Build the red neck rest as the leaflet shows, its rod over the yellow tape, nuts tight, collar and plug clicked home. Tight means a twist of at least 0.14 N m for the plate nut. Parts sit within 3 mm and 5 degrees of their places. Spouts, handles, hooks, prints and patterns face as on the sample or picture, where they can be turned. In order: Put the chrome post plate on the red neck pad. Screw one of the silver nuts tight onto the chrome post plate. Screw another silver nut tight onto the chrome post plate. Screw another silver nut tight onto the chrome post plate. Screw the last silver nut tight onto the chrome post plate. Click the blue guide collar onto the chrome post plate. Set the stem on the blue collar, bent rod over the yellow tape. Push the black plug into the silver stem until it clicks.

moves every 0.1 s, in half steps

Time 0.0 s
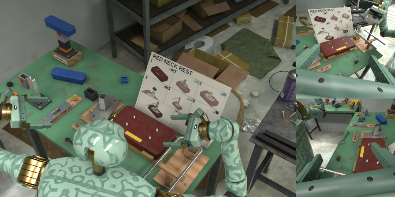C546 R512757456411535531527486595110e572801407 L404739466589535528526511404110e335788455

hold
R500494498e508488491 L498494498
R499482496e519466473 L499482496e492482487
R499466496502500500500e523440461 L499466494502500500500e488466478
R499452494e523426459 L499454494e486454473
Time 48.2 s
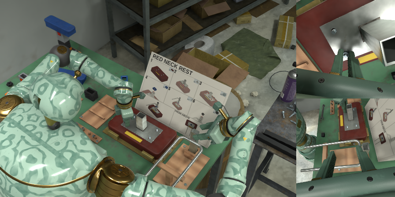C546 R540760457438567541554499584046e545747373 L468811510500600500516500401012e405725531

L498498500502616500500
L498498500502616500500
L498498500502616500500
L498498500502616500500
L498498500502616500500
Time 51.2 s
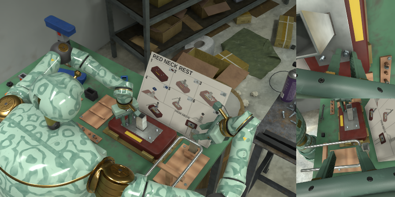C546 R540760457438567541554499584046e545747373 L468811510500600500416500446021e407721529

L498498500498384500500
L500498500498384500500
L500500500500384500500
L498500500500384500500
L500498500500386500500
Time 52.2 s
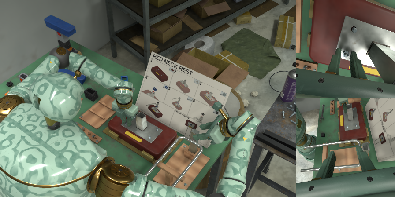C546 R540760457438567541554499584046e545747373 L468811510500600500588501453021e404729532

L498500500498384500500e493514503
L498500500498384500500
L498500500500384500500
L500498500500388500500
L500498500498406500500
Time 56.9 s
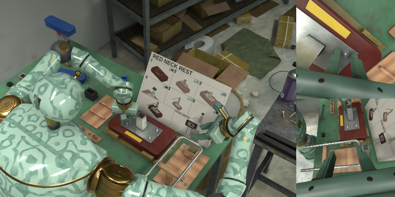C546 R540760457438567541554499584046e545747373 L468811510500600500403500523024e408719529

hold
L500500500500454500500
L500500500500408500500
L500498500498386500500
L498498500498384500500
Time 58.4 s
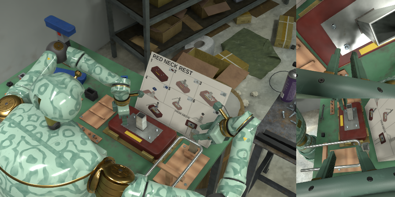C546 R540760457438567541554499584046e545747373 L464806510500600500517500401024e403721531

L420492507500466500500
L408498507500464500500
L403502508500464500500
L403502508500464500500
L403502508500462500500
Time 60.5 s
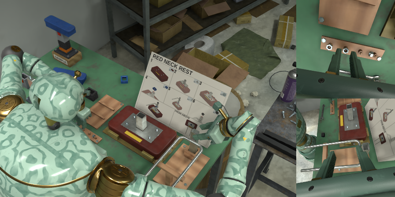C546 R540760457438567541554499584046e545747373 L415818513499600500579500438020e355729535

L500522498
L500520500
L500518500
hold
hold
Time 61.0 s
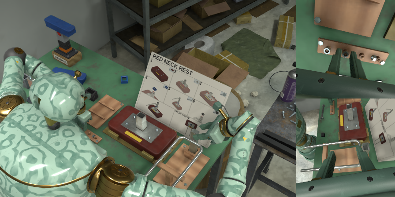C546 R540760457438567541554499584046e545747373 L415822513499600500579500438020e356732536

hold
L498500500500500500480
hold
hold
L500500500
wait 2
L500488500500496500500
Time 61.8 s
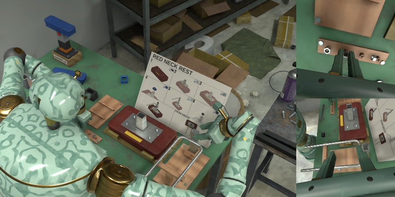C546 R540760457438567541554499584046e545747373 L415822513499600499579500438012e356732535

L500478500500490500500
L500470500500480500500
L498468500500470500500
L498466500500464500500
L500466498500462500500
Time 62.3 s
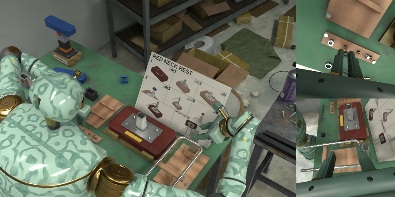C546 R540760457438567541554499584046e545747373 L415814513499600500591500459012e353729535

L500466498500460500500
L500466498500460500500e494486497
L507466495500460500500
L520470489500462500500
L551478476500464500500
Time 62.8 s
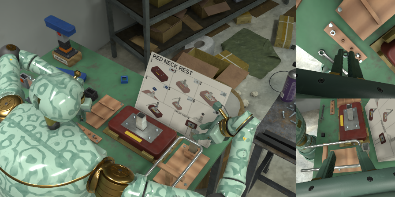C546 R540760457438567541554499584046e545747373 L418806512500600500600500494012e353727534

L579484465500466500500
L596490457500470500500
L601494454500474498500
L603496452498476498500e618508495
L603496452498476498500
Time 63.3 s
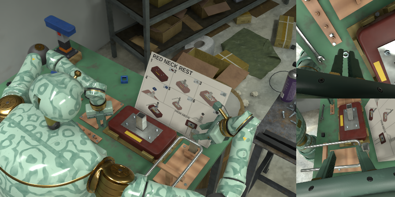C546 R540760457438567541554499584046e545747373 L444804501499600500598501519012e381728537

L603494452500476498500
L601496452500476498500
L603496454498476498500
L603496454498476498500
L603494454500474498500
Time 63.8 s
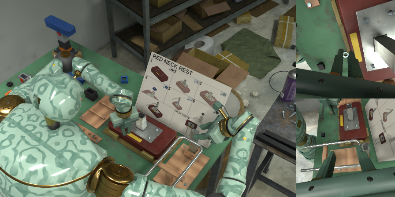C546 R540760457438567541554499584046e545747373 L471803489499600500592501540012e409732529

L601496456500474498500
L595496467500472498500
L582496483500468498500
L560496506500462498500
L538498525500460498500
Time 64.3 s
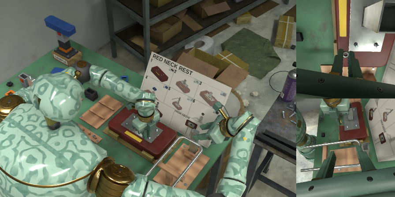C546 R540760457438567541554499584046e545747373 L492802484499600500576501566012e427735516

L524500537500460498500
L522500538500462500500
L522498536500462500500
L523498534502460500500
L523498534502460498500
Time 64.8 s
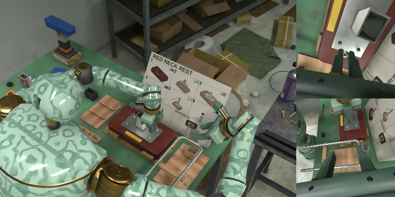C546 R540760457438567541554499584046e545747373 L498802494499600500548500588012e429736515

L523498532500462498500
L521500530500464500500
L518504527500466500500
L510508516500474500500
L503510507500482498500
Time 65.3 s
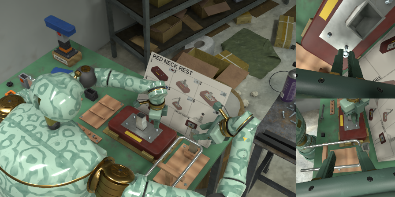C546 R540760457438567541554499584046e545747373 L502803500499600500521500598012e431738512

L500506500
hold
hold
L498510500
L498520502
L500522502
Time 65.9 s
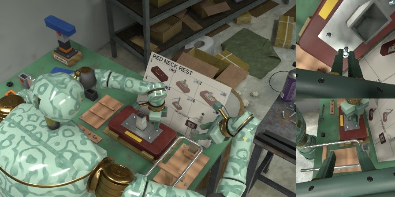C546 R540760457438567541554499584046e545747373 L502806500500600500519500598012e431740512

L500516502
L500514500
L498514500
L500514500
L500512500
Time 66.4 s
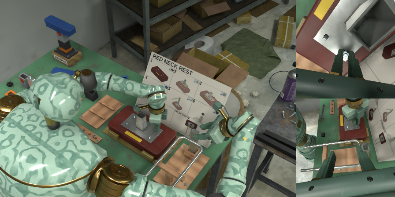C546 R540760457438567541554499584046e545747373 L502810501500600500519500598012e431742511

L500508498
hold
hold
L500508498500544500500
L500508498500592500500
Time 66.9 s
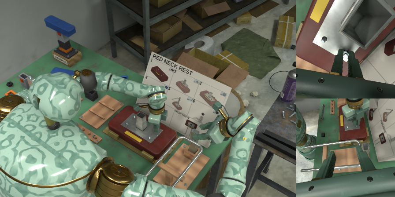C546 R540760457438567541554499584046e545747373 L502810501500600500538500592012e432742511

L500508498502614500500
L498508498502616500500
L498508498502616500500
L498508498500616500500
L498508498500616500500
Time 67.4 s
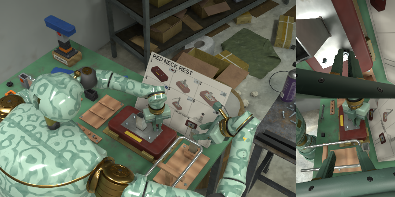C546 R540760457438567541554499584046e545747373 L502810501500600500599500515012e432738511

L498508498502616500500
L498508498502618500500
L498508498500618500500
L498508498500616500500
L498508498500616500500
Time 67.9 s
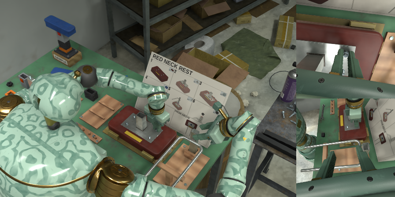C546 R540760457438567541554499584046e545747373 L502810501500600500563500422012e433736510

L498508498500616500500
L498508498500616500500
L498508498502616500500
L498508498502616500500
L498508498500618500500
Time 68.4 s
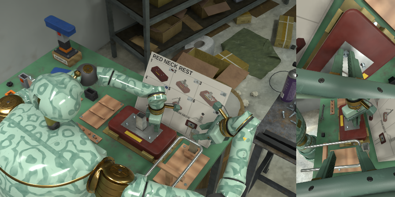C546 R540760457438567541554499584046e545747373 L502810501500600500466500406012e434733510

L498508498500618500500
L498508498502616500500
L498508498502616500500
L498508498502616500500
L498506498500616502500
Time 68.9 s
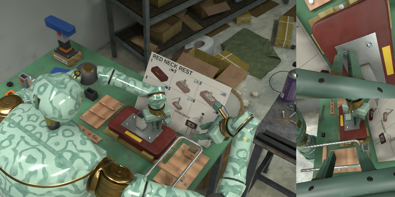C546 R540760457438567541554499584046e545747373 L502810501500600500404500472012e434732510

L498506498500616502500
L498506498500618500500
L498506498500618500500
L500506498502612500500
L500506498502588500500
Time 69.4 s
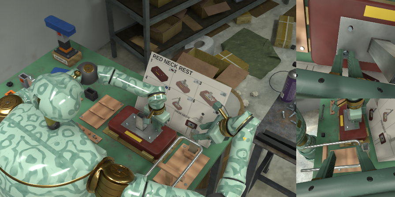C546 R540760457438567541554499584046e545747373 L502810501500600500432500573012e434730509

L500506498500560500510
L500506498500532500509
hold
hold
hold
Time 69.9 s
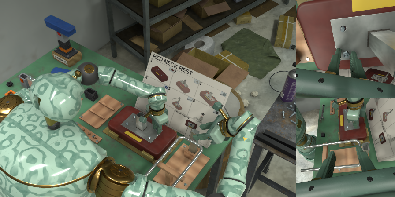C546 R540760457438567541554499584046e545747373 L502811500500600500448500585021e435731509

L498502500
L498508500
L498508500
L500508500
hold
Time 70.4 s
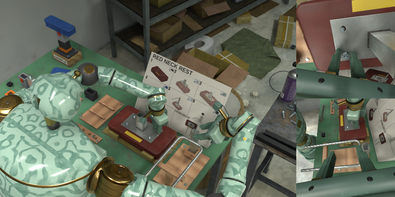C546 R540760457438567541554499584046e545747373 L502812500500600501448499585021e435731508

hold
hold
L498500500
L498496500500494500500
L500494500500454500500
L500494500500412500500
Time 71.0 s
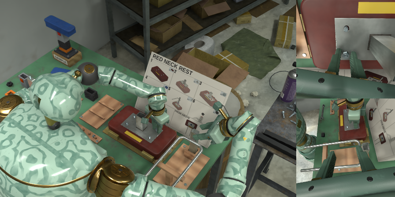C546 R540760457438567541554499584046e545747373 L502811501499600500431499572021e435731509

L498496500500390500500
L498500500498384500500
L500500500500384498500
L500500500500384500500
L498498498500384500500
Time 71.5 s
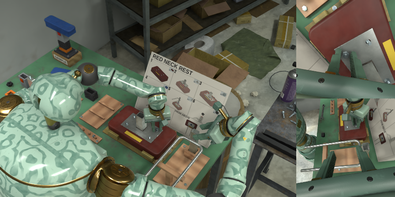C546 R540760457438567541554499584046e545747373 L502811501499600500401499488021e434731509

L498500500500384500500e495512505
L498500500500384500500
L500500500500384500500
L500498500500386500500
L498498500500386500500
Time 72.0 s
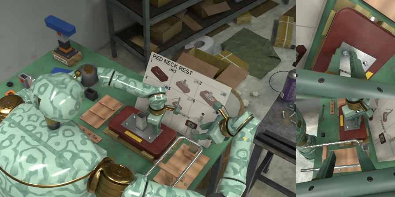C546 R540760457438567541554499584046e545747373 L502811501499600500461500408021e434734510

L498500500500384498500
L500500498500384498500
L500500500500384500500
L500498500500384500500
L498498500500384500500
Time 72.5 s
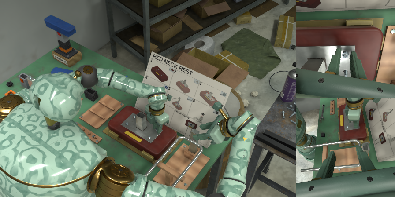C546 R540760457438567541554499584046e545747373 L502811500500600501568501427021e433735510

L498500500498384500500
L498500500498384500500
L500498500500384500500
L500498500500386500500
L500500498500386500500
